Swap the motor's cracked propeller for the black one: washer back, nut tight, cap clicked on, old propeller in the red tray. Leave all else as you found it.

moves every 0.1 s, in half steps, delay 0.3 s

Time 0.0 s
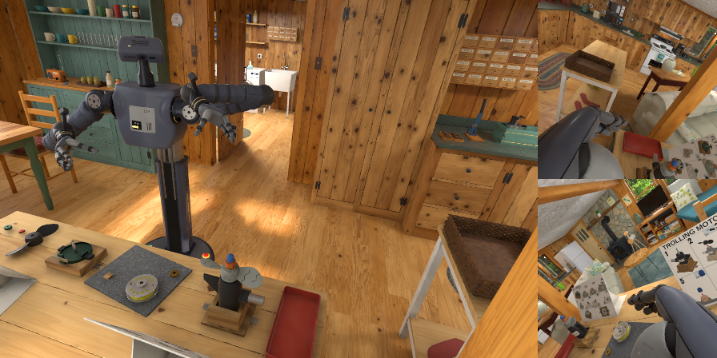C528 R330621499593528474473500404096t515488623i521606624m504606625r487607622l472604602e241645586 L455586484505553415400495492096t515512623i521394624m504394625r487393622l472396602e494568563

hold
Re486482498
Re466454494
Re459440492
Re463438491
Re469440491
Re474444490
Re478448491
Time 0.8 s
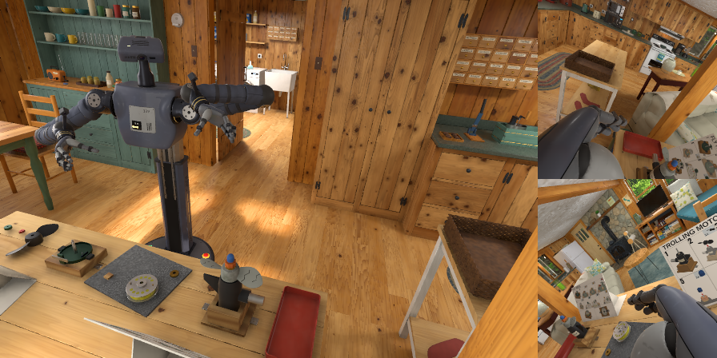C528 R330621499593528474473500404096t515488623i521606624m504606625r487607622l472604602e233634584 L455586484505553415400495491096t515512623i521394624m504394625r487393622l472396602e494568563

Re482452490
Re485464493
hold
hold
hold
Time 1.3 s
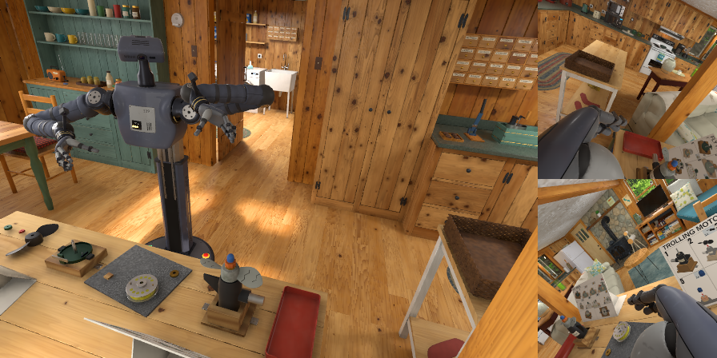C528 R330621499593527474473500404096t515488623i521606624m504606625r487607622l472604602e228621582 L455586484505553415400495491096t515512623i521394624m504394625r487393622l472396602e494568563

B500500503
B500500509
B500500517
B500500525
B500500533
L503500503 B500500540
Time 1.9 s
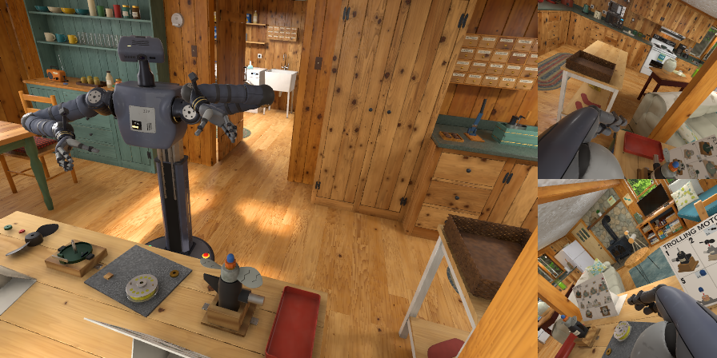C528 R331621499593527476475500403096t515488623i521606624m504606625r487607622l472604602e228620578 L457586485506553416401495490096t515512623i521394624m504394625r487393622l472396602e495568566

R502500501 B500500546
B500500552
B500500558
B500500564
R503500499 B500500569
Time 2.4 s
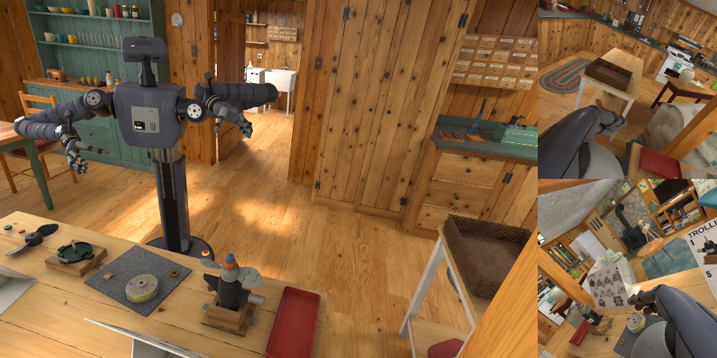C528 R347621495596528490490500401096t515488623i521606624m504606625r487607622l472604602e234620557 L473586501519553417403495475096t515512623i521394624m504394625r487393622l472396602e499569588

L502500501 B500500573
B500500575
B500500578
B500500580
B500500581
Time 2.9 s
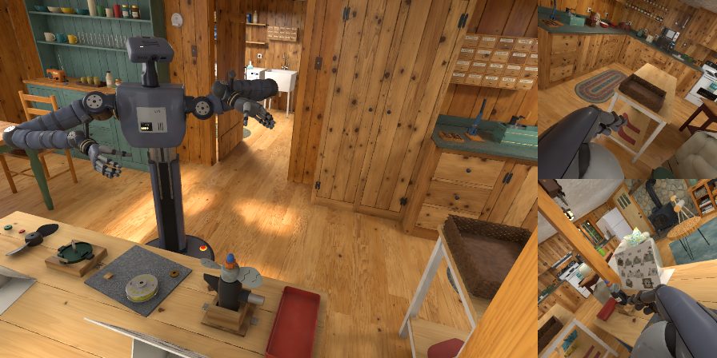C528 R376621494595528515516501401096t515488623i521606624m504606625r487607622l472604602e251621524 L496586533539553425413495451096t515512623i521394624m504394625r487393622l472396602e498569625

B500500581
B500500581
B500500580
B500500578
B500500575
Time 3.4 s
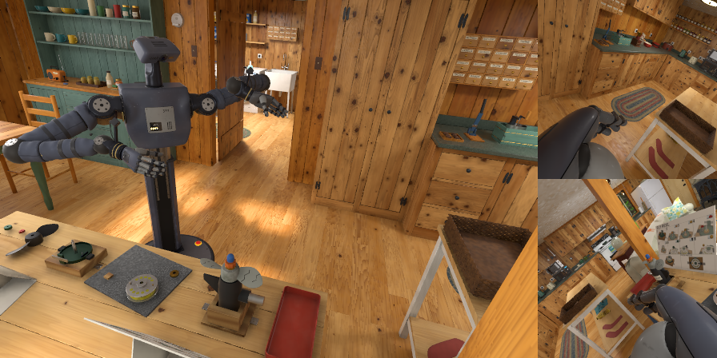C528 R408621503586528544545501411096t515488623i521606624m504606625r487607622l472604602e280621493 L511586577560553441432495427096t515512623i521394624m504394625r487393622l472396602e484569665

B500500571
B500500567
B500500562
B500500556
B500500550
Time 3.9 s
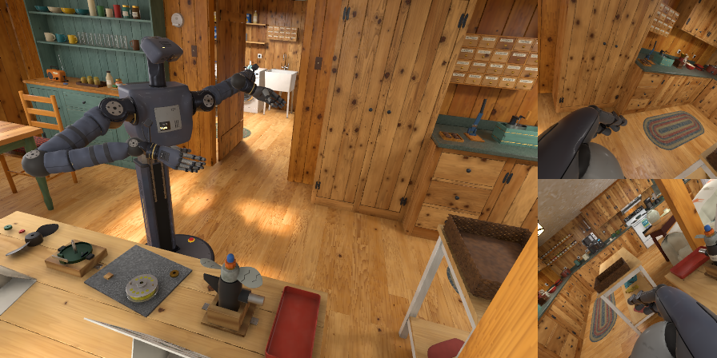C528 R434621520570528566569500428096t515488623i521606624m504606625r487607622l472604602e314621474 L511586620575553460456495410096t515512623i521394624m504394625r487393622l472396602e461569696

R498498498 B500500544
L500500498 B500500537
B500500530
B500500522
L500500498 B500500514
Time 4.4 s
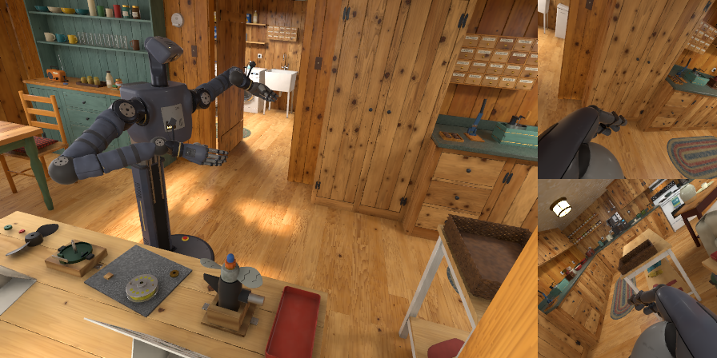C528 R449621536555528579582500443096t515488623i521606624m504606625r487607622l472604602e339620467 L505586649581553476475495403096t515512623i521394624m504394625r487393622l472396602e442569713

R498500498
L500498498 B503500501
B509500500
R502502498 B516500500
B524500499
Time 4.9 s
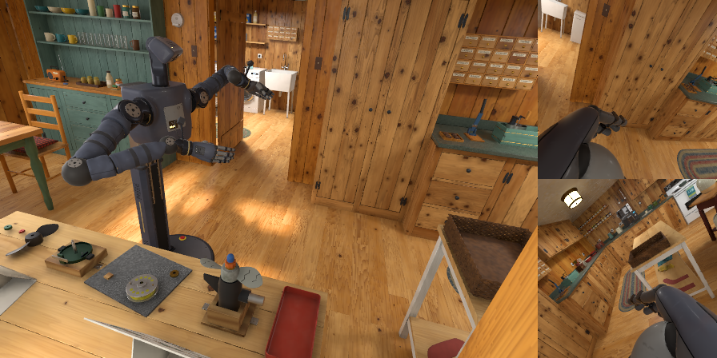C528 R452621541550528582585500448096t515488623i521606624m504606625r487607622l472604602e345620465 L502586657583553481480495402096t515512623i521394624m504394625r487393622l472396602e437568716

B531500499
B538500500
B544500500
L502502498 B549500500
B554500500
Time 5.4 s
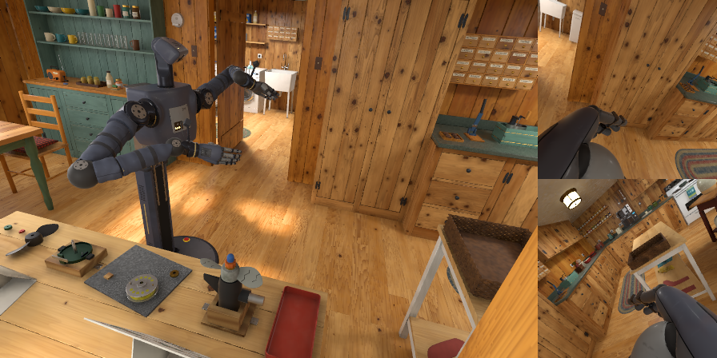C528 R463621535550528582585500447096t515488623i521606624m504606625r487607622l472604602e358620459 L513585652583553481480495402096t515512623i521394624m504394625r487393622l472396602e450568710

B559500500
B563500500
B566500500
B568500500
B570500500
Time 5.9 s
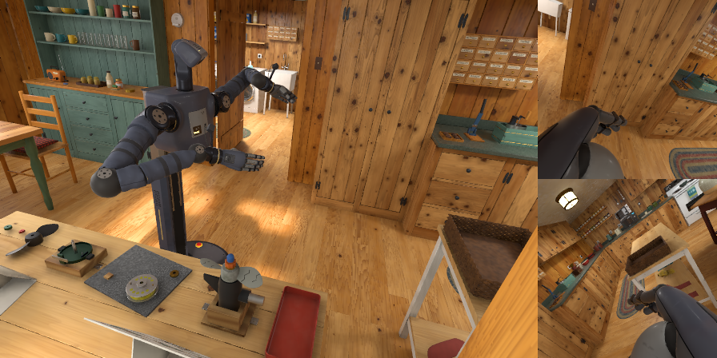C528 R490621523550528582585500447096t515488623i521606624m504606625r487607622l472604602e386620446 L540586639583553481480495402096t515512623i521394624m504394625r487393622l472396602e478568696

B570500501
B570500501
B569500500
B567500500
B564500500
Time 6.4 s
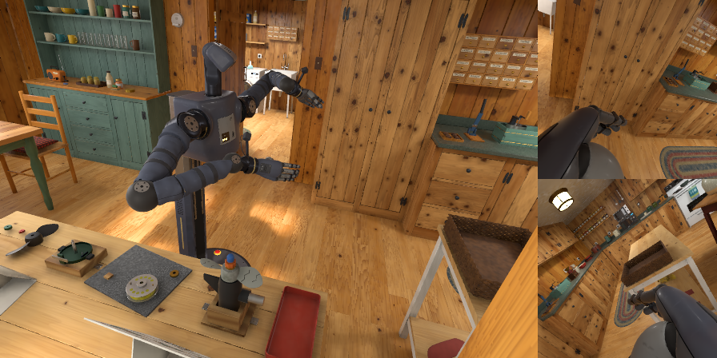C528 R525621506550528582585501448096t515488623i521606624m504606625r487607622l472604602e421620429 L575586622583553481481495402096t515512623i521394624m504394625r487393622l472396602e513568680

B561500500
B557500500
B552500500
B547500500
B541500500
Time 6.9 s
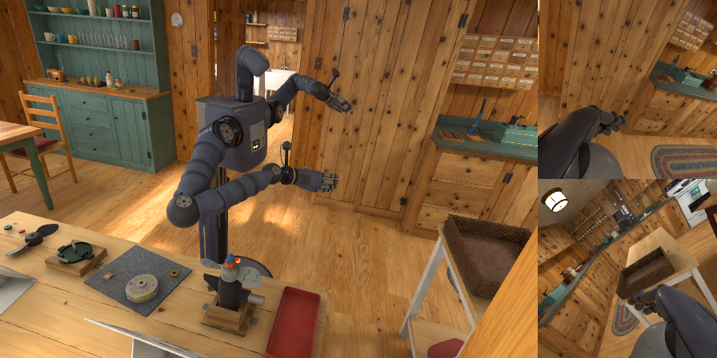C528 R558621491550528582585501448096t515488623i521606624m504606625r487607622l472604602e453620414 L607586607582553481481495402096t515512623i521394624m504394625r487393622l472396602e544568665

B535500500
B528500500
B521500500
B513500500
B506500500
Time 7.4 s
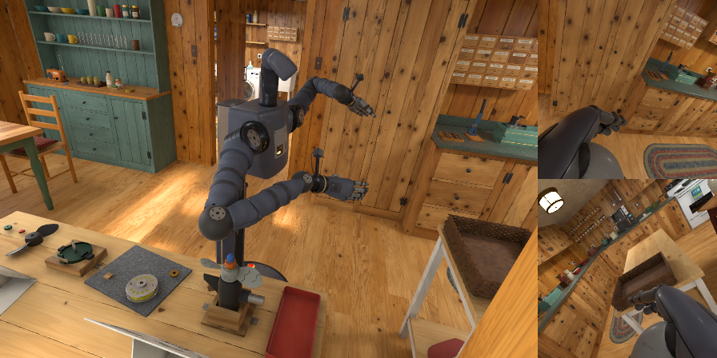C528 R579621481550528582585501448096t515488623i521606624m504606625r487607622l472604602e472620405 L629586597582553481481495402096t515512623i521394624m504394625r487393622l472396602e564568655

B501500497
B499500489
B499500480
L502500496 B500500471
B500500462
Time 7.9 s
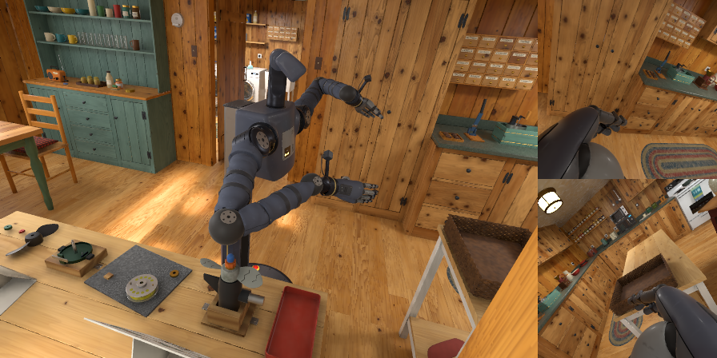C528 R583621478551528582585500447096t515488623i521606624m504606625r487607622l472604602e474620404 L633586594582553481480495402096t515512623i521394624m504394625r487393622l472396602e568568653

R500500496 B500500454
B500500447
B500500441
B500500435
L500500498 B500500431
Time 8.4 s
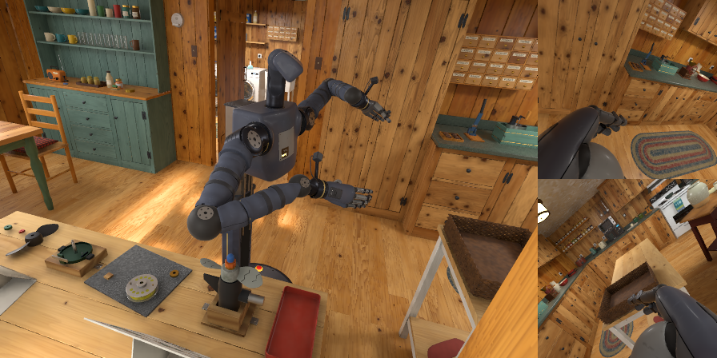C528 R573621466562528574577501436096t515488623i521606624m504606625r487607622l472604602e453620409 L639586574579553469467495406096t515512623i521394624m504394625r487393622l472396602e585567640

B500500427
B500500423
R498500501 L497498499 B500500421
B500500420
L500500500 B500500420
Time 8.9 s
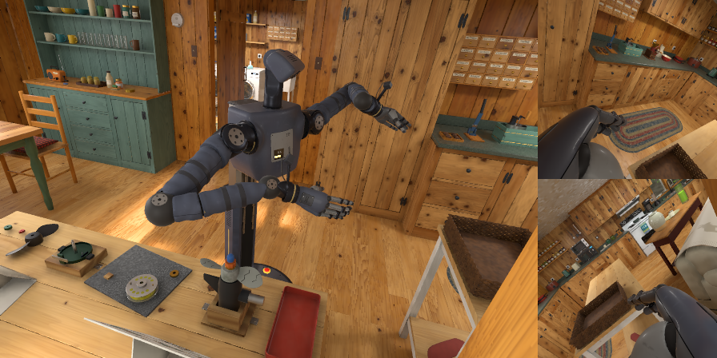C528 R551621448579528555557501418096t515488623i521606624m504606625r487607622l472604602e419620425 L643586535568553450443495418096t515512623i521394624m504394625r487393622l472396602e609567612

B500500421
B500500424
B500500427
B500500431
B500500435
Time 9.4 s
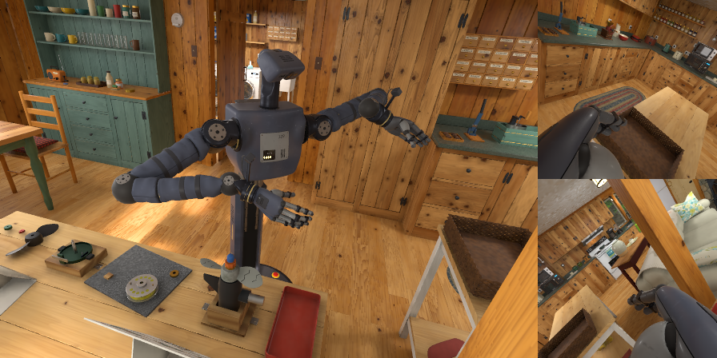C528 R521621435592528529530500405096t515488623i521606624m504606625r487607622l472604602e388620453 L635586489550553431421495439096t515512623i521394624m504394625r487393622l472396602e625566573

B500500441
B500500448
B500500456
L501500503 B500500463
B500500472
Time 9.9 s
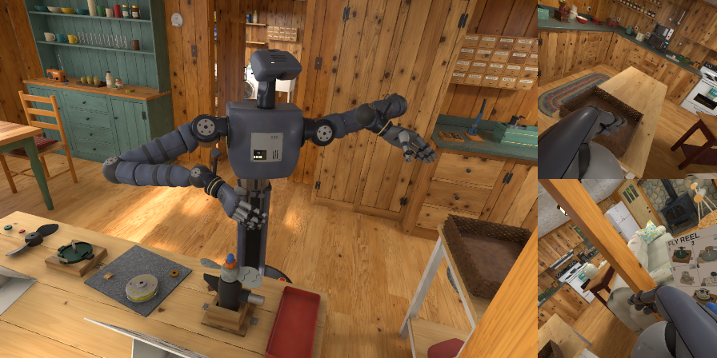C528 R494621432596528505505500400096t515488623i521606624m504606625r487607622l472604602e370620481 L618586456531553421408495461096t515512623i521394624m504394625r487393622l472396602e630566541

R502500501 L502500501 B500500481
L503500502 B500500489
R503500499
hold
hold
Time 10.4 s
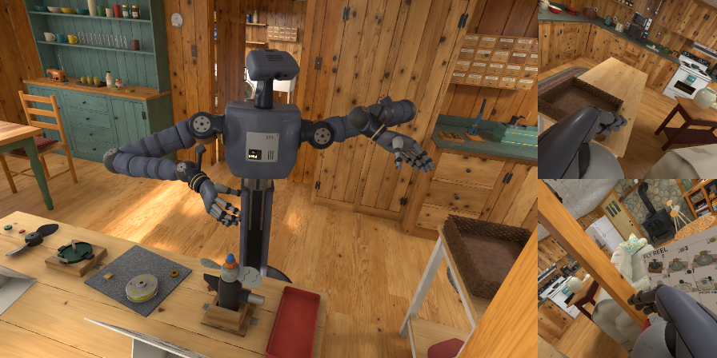C528 R482621432596528494494500400096t515488623i521606624m504606625r487607622l472604602e365620493 L608586443522553418404495471096t515512623i521394624m504394625r487393622l472396602e629567528

hold
E499500
E485500
E459500
E425499
E394499
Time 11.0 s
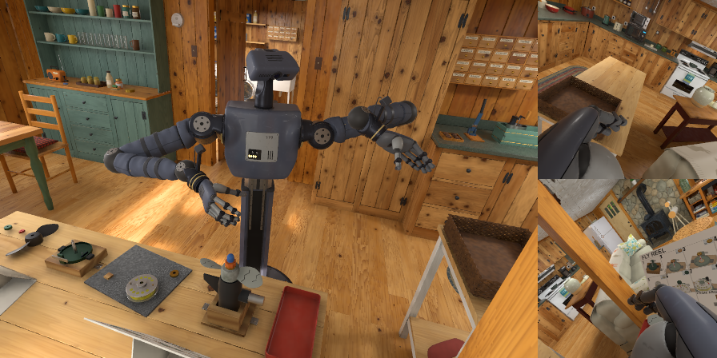C528 R482621432596528494493500400096t515488623i521606624m504606625r487607622l472604602e365620493 L608586443522553418404495472096t515512623i521394624m504394625r487393622l472396602e629568528

E372499
E363499
E369499
E387499
E418499
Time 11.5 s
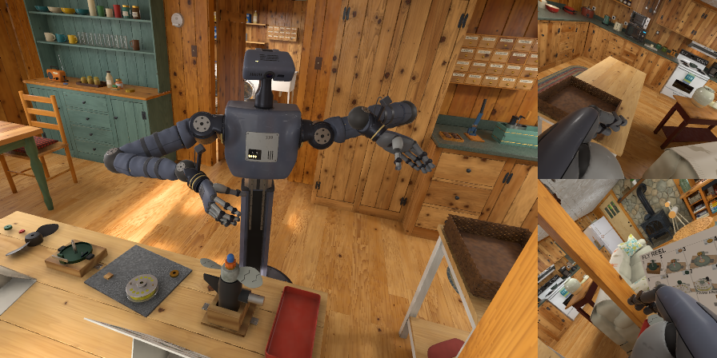C528 R482621432596528494493500400096t515488623i521606624m504606625r487607622l472604602e365620493 L608586443522553418404495472096t515512623i521394624m504394625r487393622l472396602e629568528

E453500
hold
hold
hold
hold
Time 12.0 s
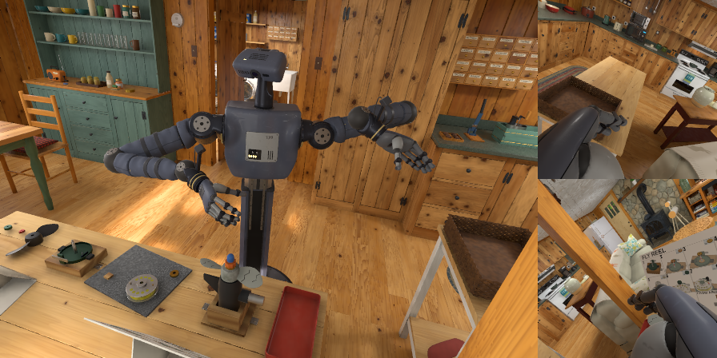C528 R482621432596528494493500400096t515488623i521606624m504606625r487607622l472604602e365620493 L608586443522553418404495472096t515512623i521394624m504394625r487393622l472396602e629568528

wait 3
Rr500497501
Ri501500500m501500500r500476499l501488505
Ri502500500m502500500r501442481l504457504
Ri502500500r502441455l507438480
Rr502464451l505451456
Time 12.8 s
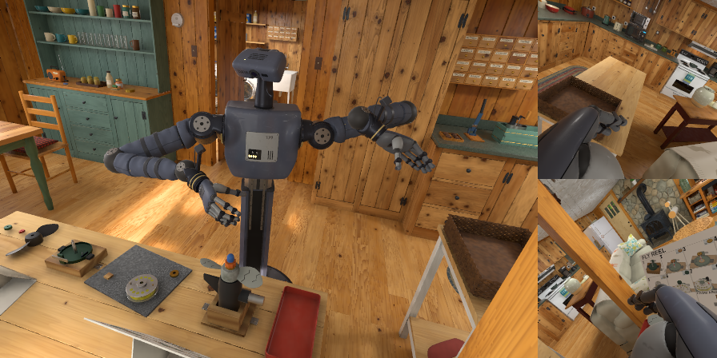C528 R482621432596528494493500400096t515488623i521606624m504606625r487599623l472601604e365620493 L608586443522553418404495472096t515512623i521394624m504394625r487393622l472396602e629568528

Rr501490469l503480458
hold
Rr501500498l501501494
Rr501500498l501500498
Rl500500498 Li499500500m500510500r500504501
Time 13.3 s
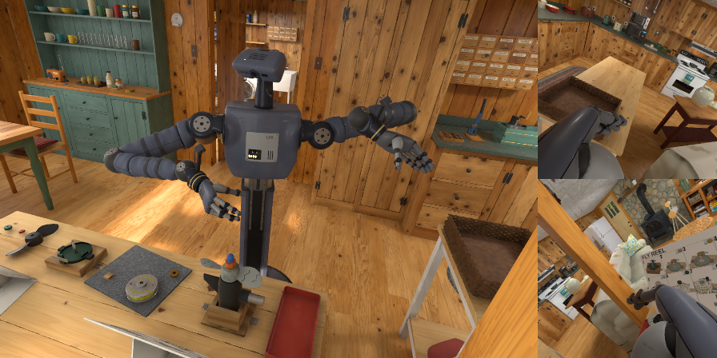C528 R482621432596528494493500400096t515488623i523606624m506606625r489539571l478538563e365620493 L608586443522553418404495472096t515512623i521394624m504394625r487393622l472396602e629568528

Rr500500498l500500498 Li497500500m500534493r500524499l501512505
Rr500500498 Li495500500m501554471r501557481l504543504
Li495500500m502548457r502559455l507562480
Rr500500498 Lm501525462r503536450l505549456
Lm501507481r501510468l502520458
Rr500501499 Lm501502493r501501489l500501477
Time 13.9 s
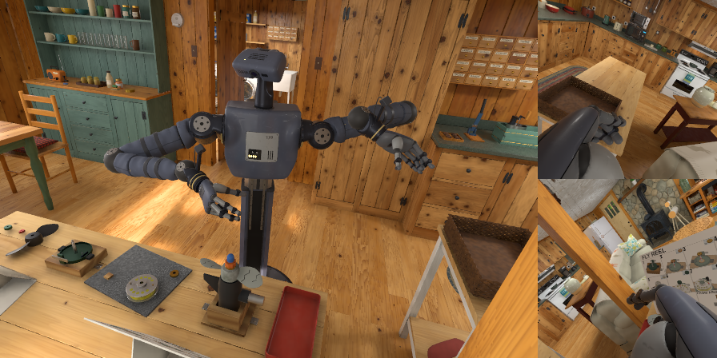C528 R482621432596528494493500400096t515488623i523606624m506606625r490539568l479539560e365620493 L608586443522553418404495472079t515512623i517395624m505442607r488439612l474427609e629568528

Lm500501495l501500495
Lr500499496l501500497
hold
Lr500500498
hold
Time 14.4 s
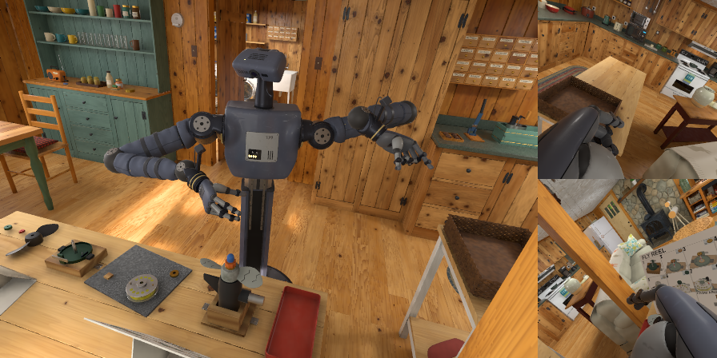C528 R482621432596528494493500400096t515488623i523606624m506606625r490540566l479539560e365620493 L608586443522553418404495472072t515512623i515395624m506457576r490460569l479462562e629568528

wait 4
L499502498501500502500
L496508497503502505500
L493516495503504510500
L489524492504508516500e504514503
L484532488507510521500e504512503
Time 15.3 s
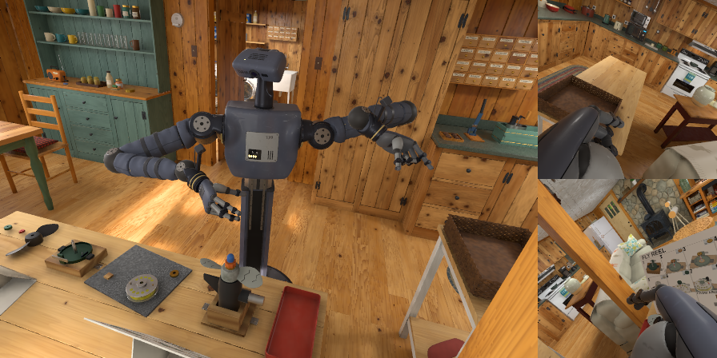C528 R482621432596528494493500400096t515488623i523606624m506606625r490540566l479539560e365620493 L607587442520554419404494472072t515512623i515395624m506457574r490460567l479461560e630568528

L477538488508512527500e504520500
L467544486509514536500e506528499
L459546484509516541500e508530498
L447544484508520548500e507536496
L436542483508522555500e506540494
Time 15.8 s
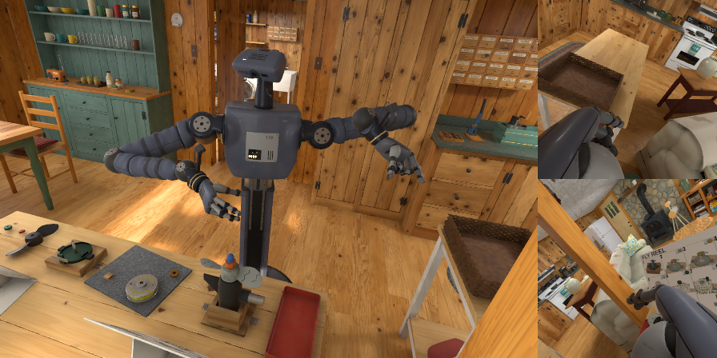C528 R482621432596528494493500400096t515488623i523606624m506606625r490540566l479539560e365620493 L601596439498562421406472480072t515512623i515395624m506457574r490460567l479461560e631573528

L424534483508522560500e509542491
L412522483505522566500e507544487
L402506484504522573500e505544484
L397486484503522579500e505542484
L398466481501522584500e501512493
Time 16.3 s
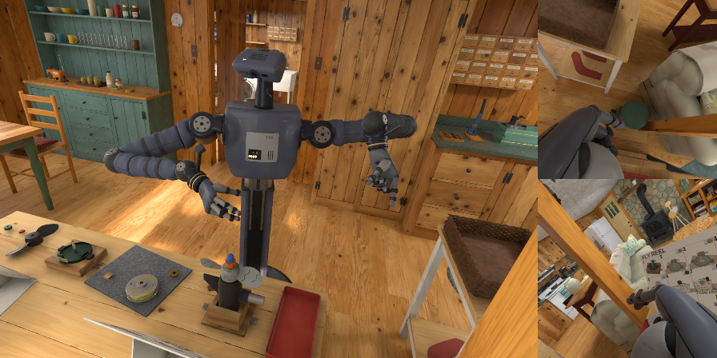C528 R482621432596528494493500400096t515488623i523606624m506606625r490540566l479539560e365620493 L580606435452552430431428494072t515512623i515395624m506457574r490460567l479461560e633583526

L401444479500518590500e498478501
L414422477500514594500e495466496
L430370477492514596500e495466491
L459276488459514582500e491450505
L510282490465496568500e494474510
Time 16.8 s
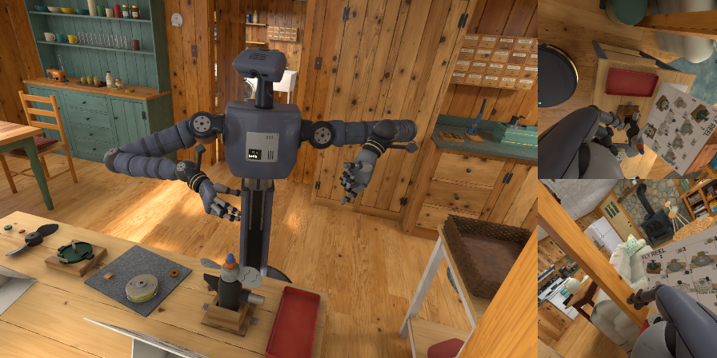C528 R482621432596528494493500400096t515488623i523606624m506606625r490540566l479539560e365620493 L551592430419496442505400500072t515512623i515395624m506457574r490460567l479461560e633582525

L547368481501486559500e499496510
L566430479520494564500e506528506
R502500499 L577450478524502576500e511562496
L574458489525516578500e511574487
L446560308576518652500
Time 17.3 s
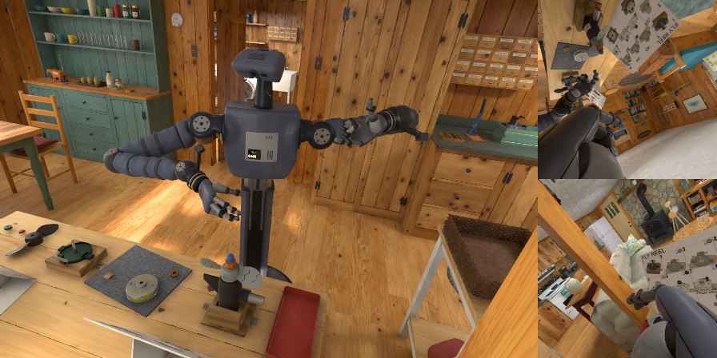C528 R481621433596527494493500400096t515488623i523606624m506606625r490540566l479539560e365620493 L556548425443441442566425511072t515512623i515395624m506457574r490460567l479461560e632576526

L418580267587506648500
L396600233606494649500
L379618217621486643500
L360648228634484625500
L347676263640484598500
